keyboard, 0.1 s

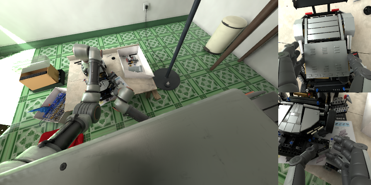R -182 622 382, -47 68 56, 73 -6 68, 38, tips 0 -25 148, 23 30 146, 0 30 146, -23 8 145. L -362 548 531, -21 91 36, 94 9 33, 120, tips 0 67 144, 23 -71 147, 0 -71 147, -23 -57 148. Base. Camera 661, 0 87 49, 100 0 0

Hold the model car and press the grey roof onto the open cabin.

R> x4 L> r5 z3 thumb 0 1 0 index 0 -2 -1 middle 0 -2 -1 ring 0 -1 0
